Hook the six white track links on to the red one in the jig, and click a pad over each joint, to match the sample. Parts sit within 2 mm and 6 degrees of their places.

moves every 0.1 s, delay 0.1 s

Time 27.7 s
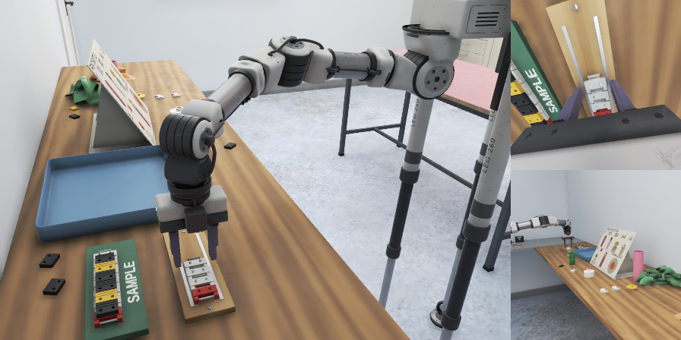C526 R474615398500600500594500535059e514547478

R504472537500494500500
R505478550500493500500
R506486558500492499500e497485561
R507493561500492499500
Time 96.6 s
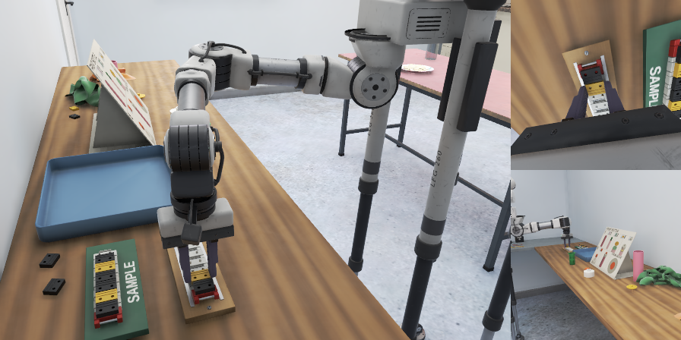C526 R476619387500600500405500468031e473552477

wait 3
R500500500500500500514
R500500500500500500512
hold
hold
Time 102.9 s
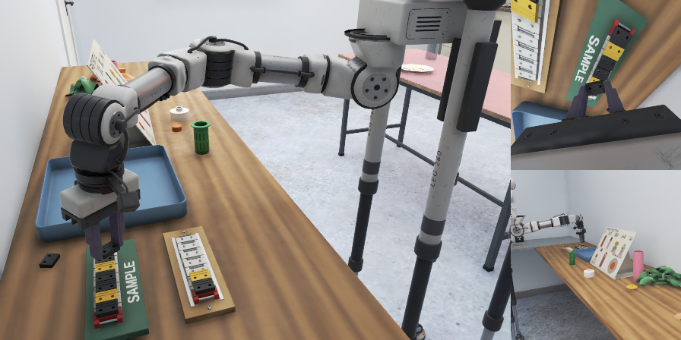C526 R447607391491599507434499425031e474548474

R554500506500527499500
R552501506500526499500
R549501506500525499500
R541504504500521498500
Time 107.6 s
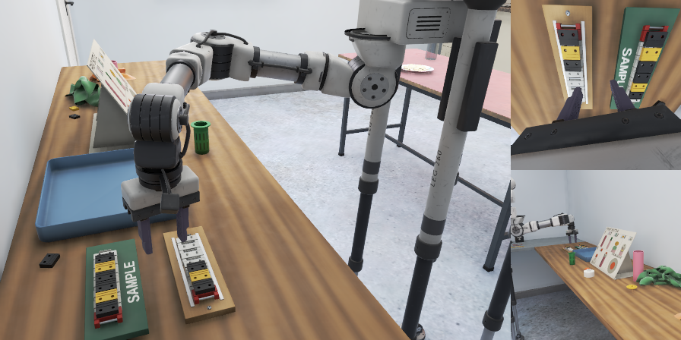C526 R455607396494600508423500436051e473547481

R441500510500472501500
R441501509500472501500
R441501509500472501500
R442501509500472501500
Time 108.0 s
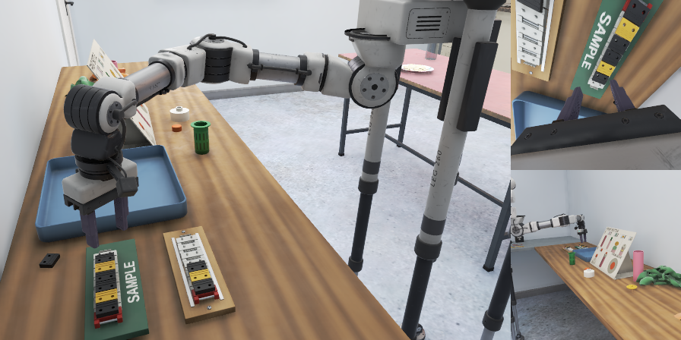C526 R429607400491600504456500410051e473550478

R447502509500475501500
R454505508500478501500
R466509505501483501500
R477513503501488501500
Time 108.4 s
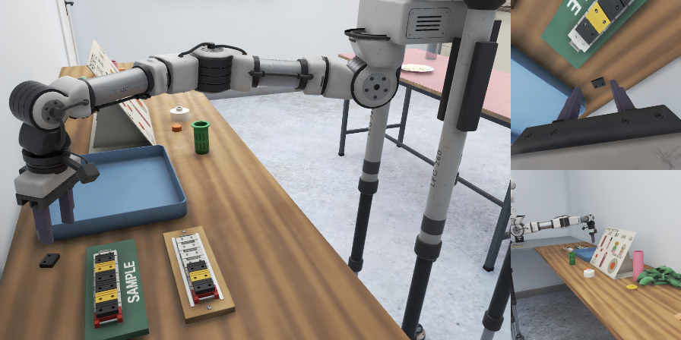C526 R408608403490600501489500401051e474553469

R489513501500493501500
R496510500
R499506499
R500504499
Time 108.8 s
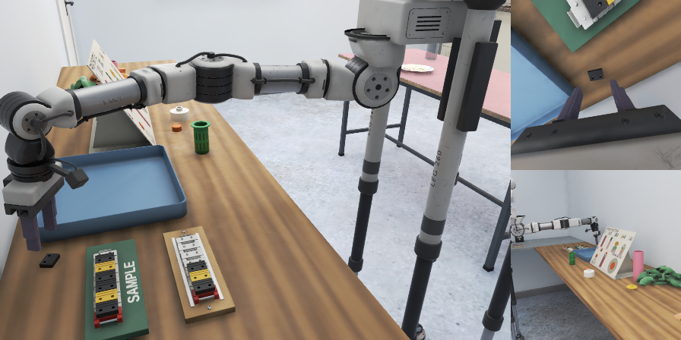C526 R403613404490599500498500400051e474556466

hold
hold
hold
R500508500
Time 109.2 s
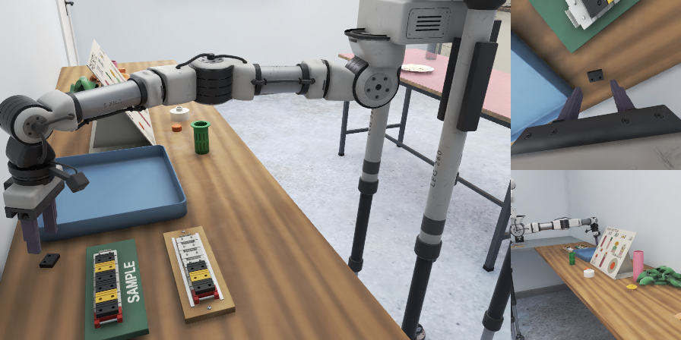C526 R403614403489599500498500400051e474556466

R500515499500501500500
R500519499
R500517499
R501515500
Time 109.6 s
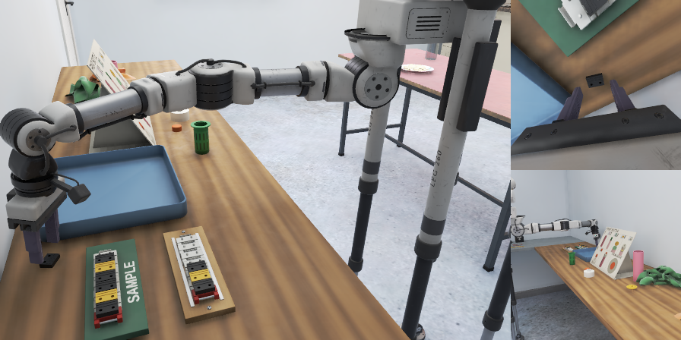C526 R403621403489599500497500400051e474560466

R501512500
R500508500
R500504500
hold
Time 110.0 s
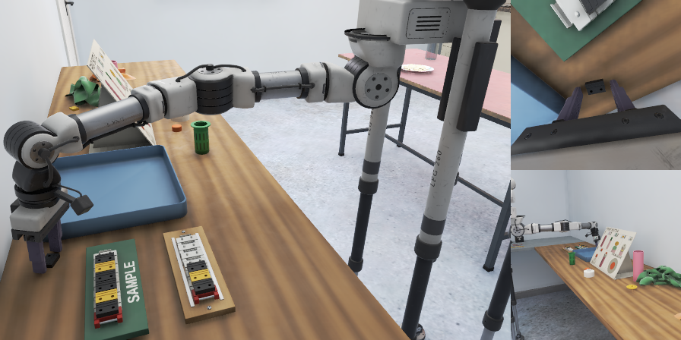C526 R403625403489599500497500400051e474562466

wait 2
R500500500500500500460
R500500500500500500460
R500500500500500500460
hold
R500500500500500500460
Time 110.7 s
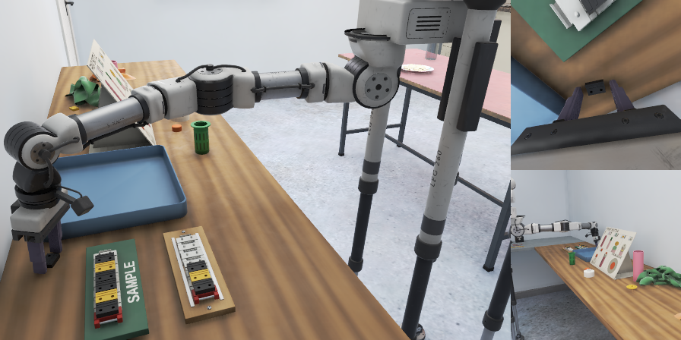C526 R404625403489599500497500400036e474562466

R500500500500500500468
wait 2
R500496500500501500500
R500490500500502500500
R501483500500508500500
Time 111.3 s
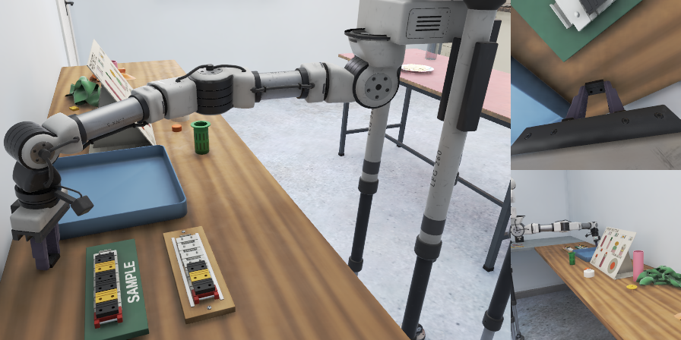C526 R404623403489599500496500400031e474561466

R503480500500518500500
R509479500500528500500
R515480499500536500500
R519482499500540500500
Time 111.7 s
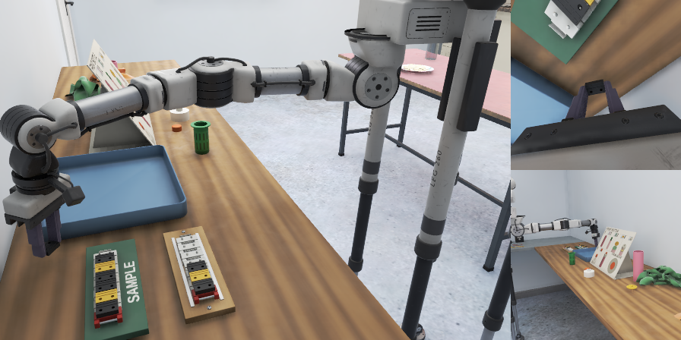C526 R406615403490599504465500406031e474555467

R522487499500541499500
R524490500500541499500
R525493499500541500500
R524494498500541500500
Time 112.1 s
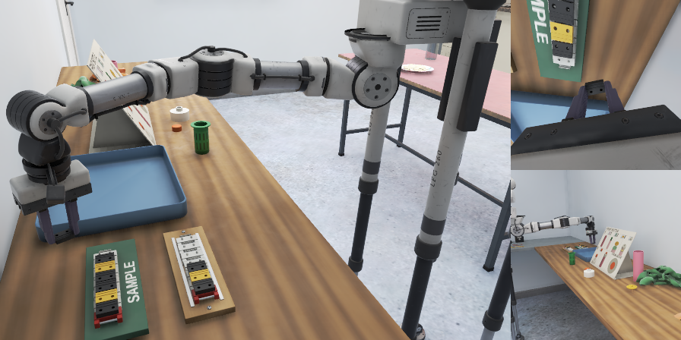C526 R416610403494599509418500443031e474552470

R524496498500542500500
R525497498500542500500
R526498498500541500500
R526498498499541499500
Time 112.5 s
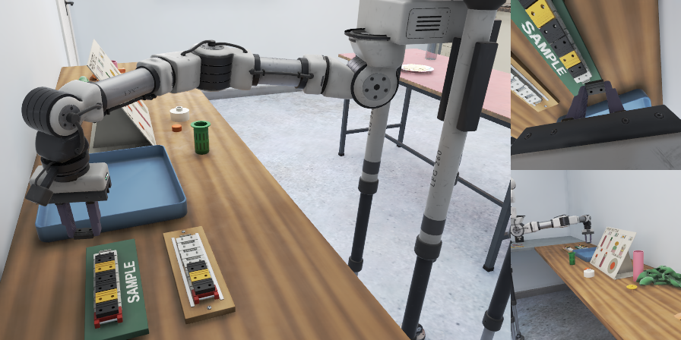C526 R427608402500599511400499502031e474550474

R525499498499542499500
R525499497500542500500
R524499497500541500500
R524499497500541499500e499502511
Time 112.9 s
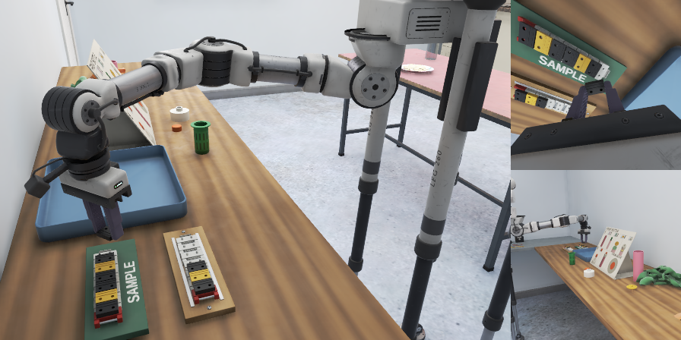C526 R438607401506599508420500560031e473549479

R525500498500542499500
R525501497500541500500
R524499497500541500500
R524499496500542499500
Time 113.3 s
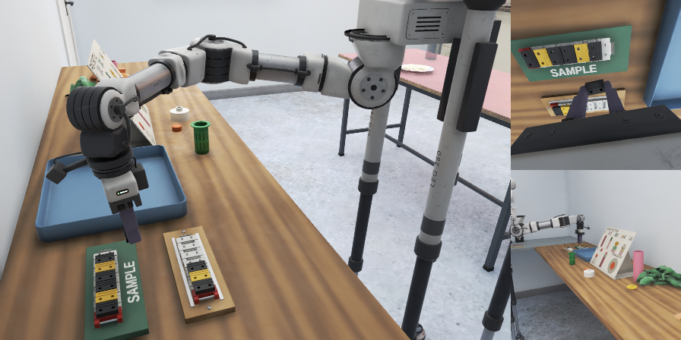C526 R448607400509600503469500595031e473549485

R524500497500542499500
R524500497500541500500
R523500497500541500500
R524500497500541499500
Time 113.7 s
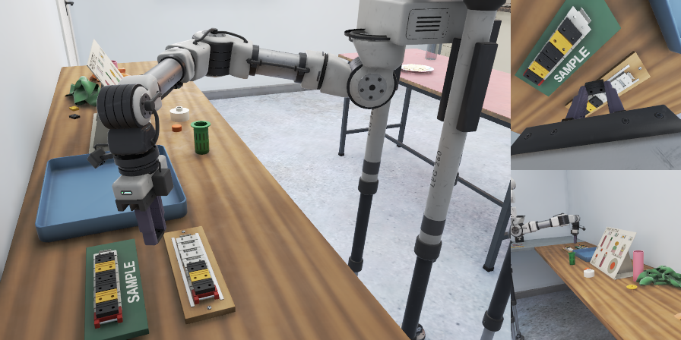C526 R459607399509600497530500595031e474545490

R524501497500541499500
R522503497500540500500
R520505498500537500500
R515506498500530499500
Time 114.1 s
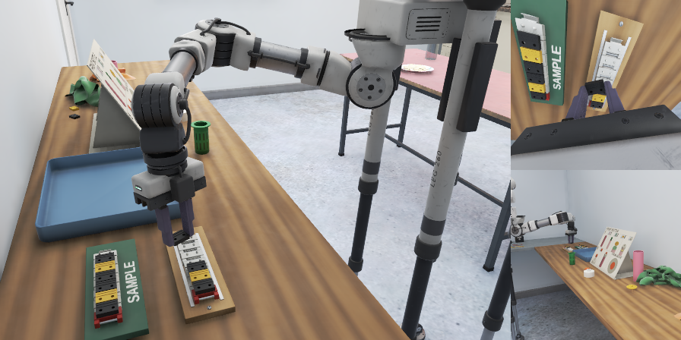C526 R469608398506600492579500562031e475540492

R510508499500523499500e500500502
R506509499500515500500
R503508500500508500500
R501506500
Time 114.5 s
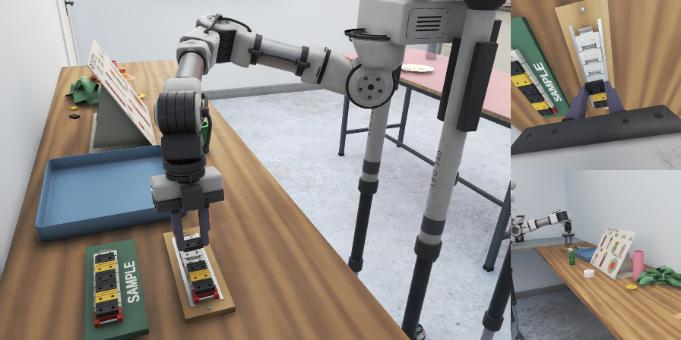C526 R473612398503599490594500535031e475540493

R500505500
R500503500500500500500
hold
hold
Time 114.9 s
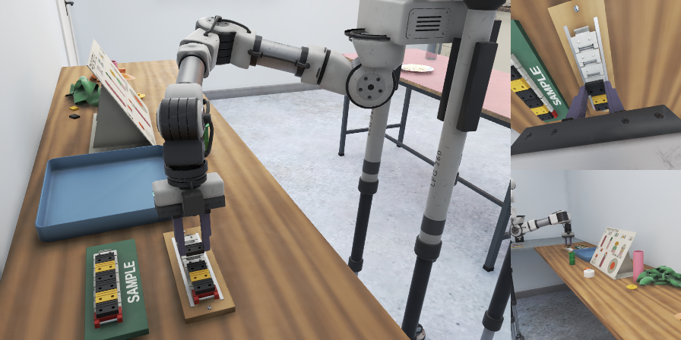C526 R473614398504599490594500534031e475541493

hold
R499505502
R499509503500501500500
R500510502
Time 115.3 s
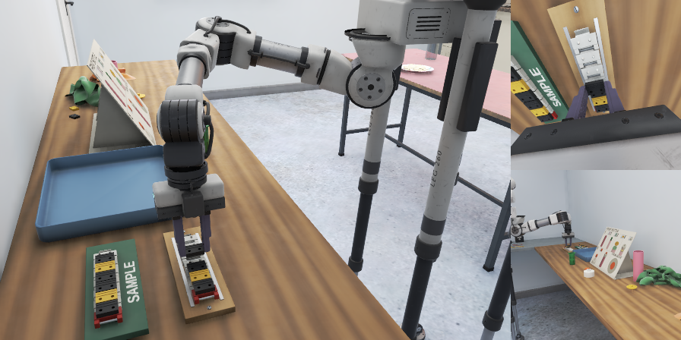C526 R473616398504599490594500533031e475541493

R500508500
R500507500
R500507500
R500507500
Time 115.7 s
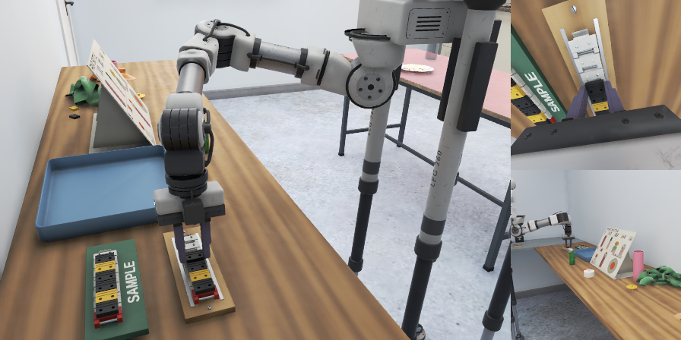C526 R473619398504599490594500533031e474543493

R500507500
R500507500
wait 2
R500503501
R500500501
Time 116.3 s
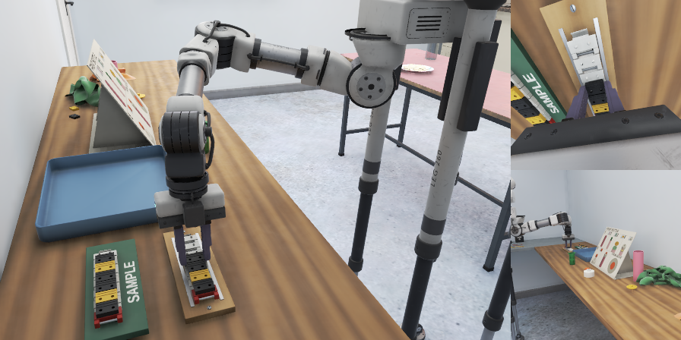C526 R473619398503599490594500533031e474543493

R500499500
R500499500
hold
hold
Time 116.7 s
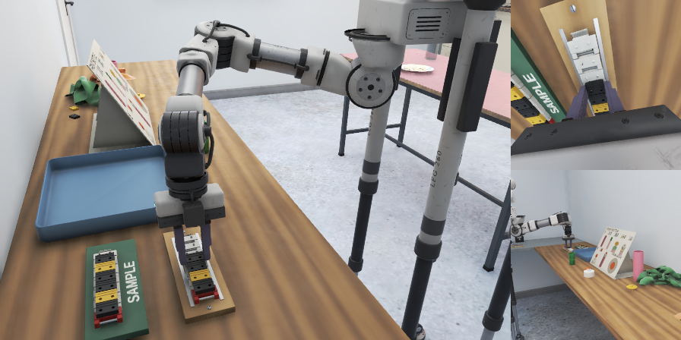C526 R473619398504599490594500533031e474543493

R500500500500500500515
R500500500500500500512
hold
hold
hold
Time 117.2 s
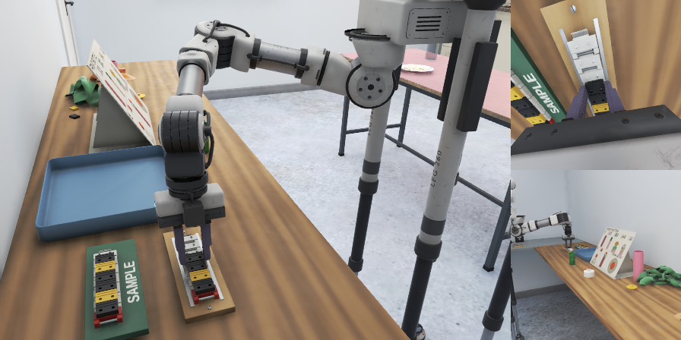C526 R473619398504599490594500533045e474543493

hold
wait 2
R500498500
R500493500e500493501
R500485500e500485501
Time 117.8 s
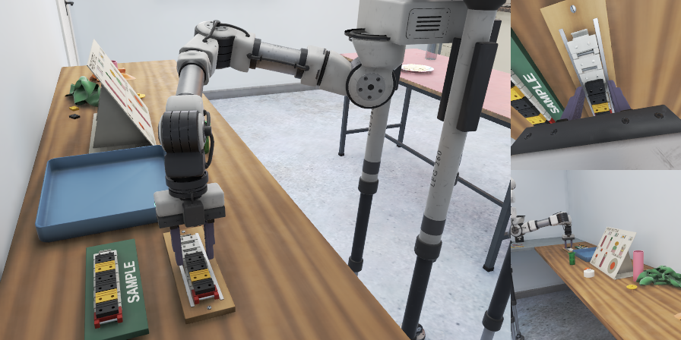C526 R473618398504599490594500533043e474542493

R500478500e500479501
R500474500e501476501
R500477500e501479501
R500482500e500483501
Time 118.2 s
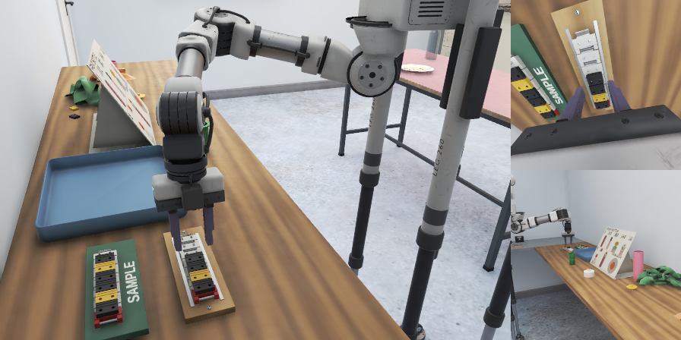C526 R473608398503599490594500533043e475533493

R500483500e500482500
R500484500e500482500
R500484500e500483500
R500483500e500483500
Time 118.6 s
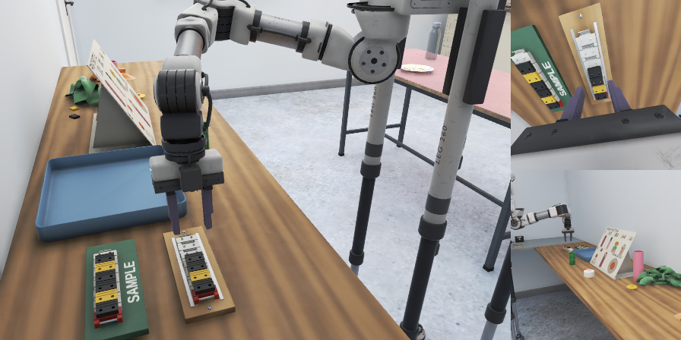C526 R473601398503599490594500533043e475525493

R500483500e500483500
R500483500e500483500
R500486500e499484500
R500492500e499488500
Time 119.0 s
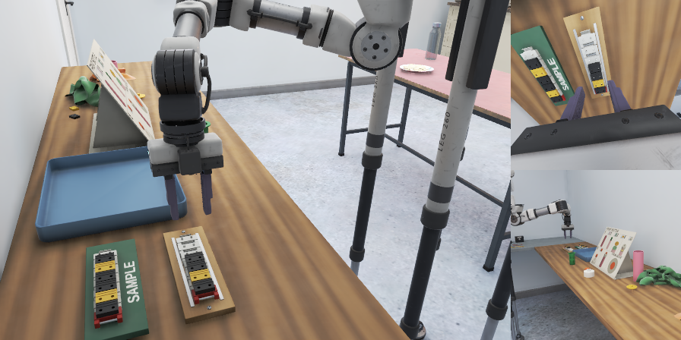C526 R473594398503599490594500533043e474518493

hold
hold
hold
hold
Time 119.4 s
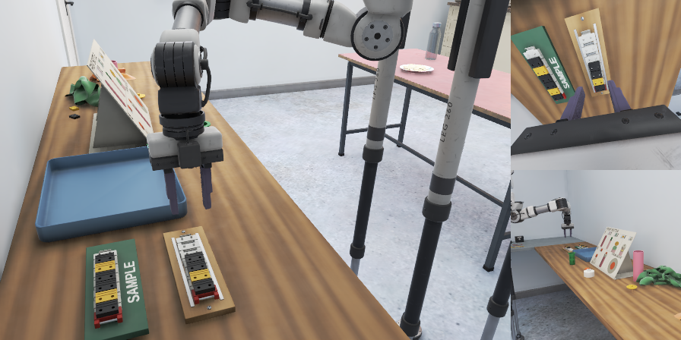C526 R473593398504599490594500533043e474517493

hold
B501499500
B502496501
B503492501
B505489502
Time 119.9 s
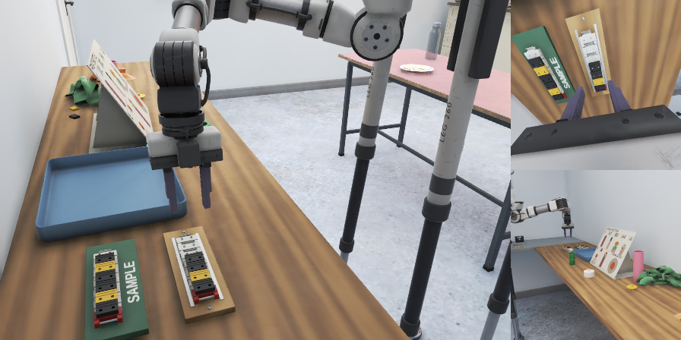C526 R472593399504599490594500533043e473516494

B507486503
B509482503
B510478504
B511475504
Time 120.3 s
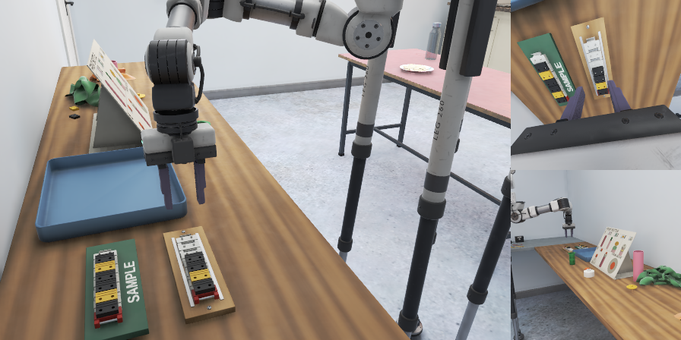C526 R468593404504599490594500534043e468516499

B513473505
B514470506
B516467506
B517464506
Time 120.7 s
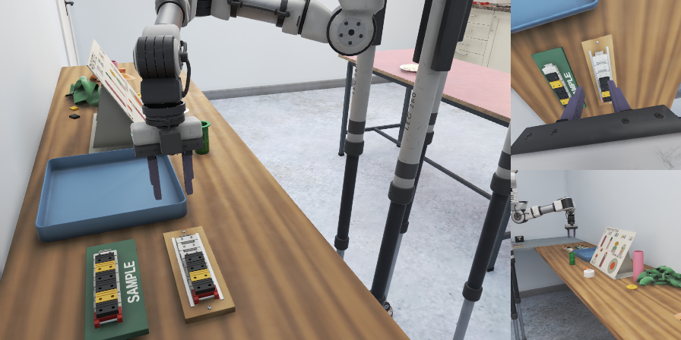C526 R462593412504599490594500535043e459516508

B518463507
B518461508
B519459508
B520457507
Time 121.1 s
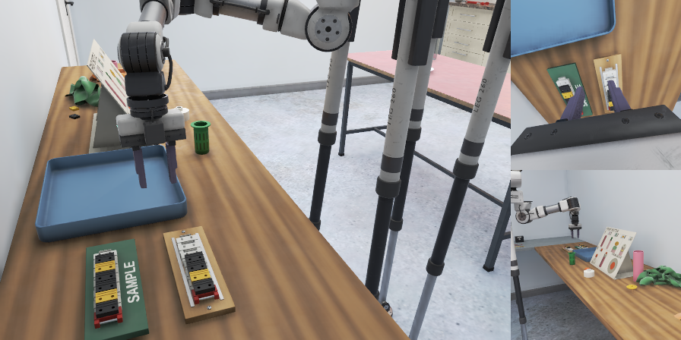C526 R452593423504599491593500537043e448516519

B521457507
B521456508
B521456509
B521455508
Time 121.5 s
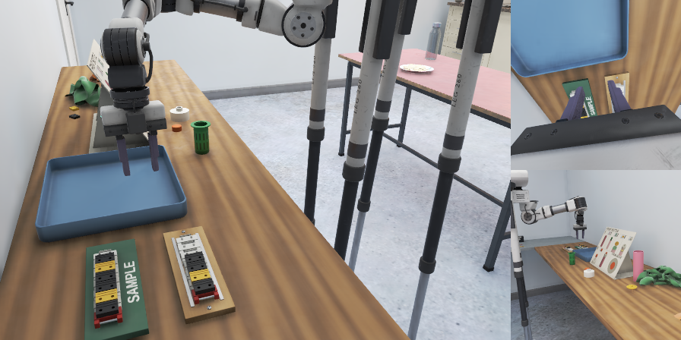C526 R441593435504599491592500540043e434516531

B521455508
B521456508
B521457508
B520458508
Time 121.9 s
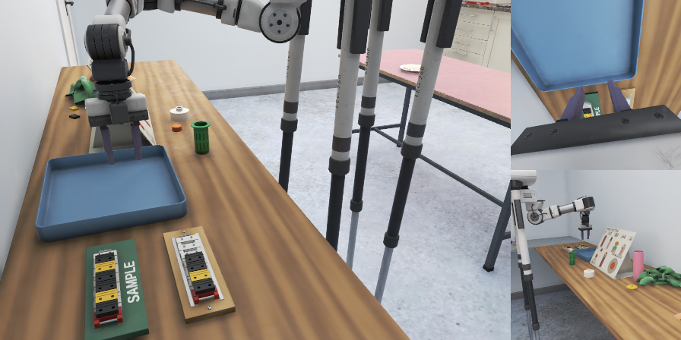C526 R429593448504599491591500542043e420516543

B519459508
B518460507
B518462506
B517464506
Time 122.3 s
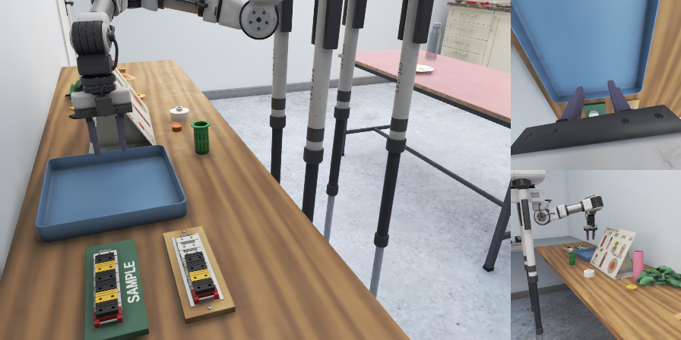C526 R418593459505599491590500544043e407516554

B516467506
B514470506
B513473505
B512475505
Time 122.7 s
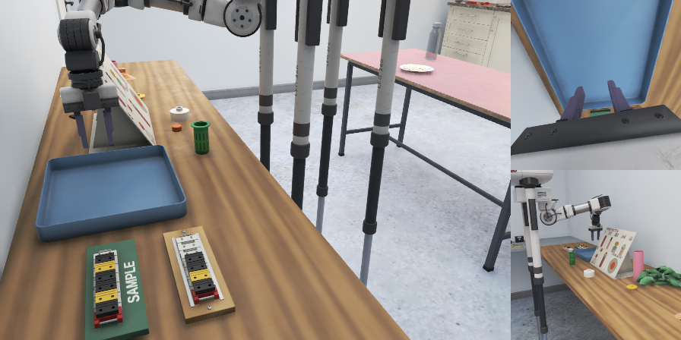C526 R409593467505599491589500545043e397516562

B510478504
B509481503
B507485503
B505489502
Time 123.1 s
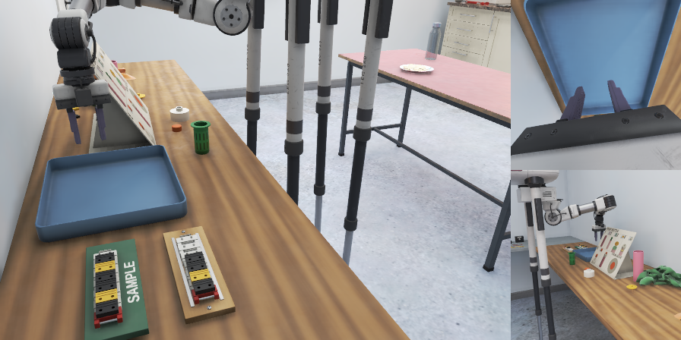C526 R403593473505599491589500546043e391516567

B503493501
B502496501
hold
hold
